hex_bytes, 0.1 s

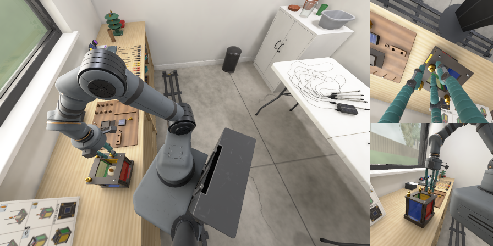R -372 646 225, 0 100 0, 97 0 -25, 37. Base. Camera 839, 0 85 53, 100 0 0

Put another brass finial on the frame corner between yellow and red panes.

80480584A800800800B6A800800800
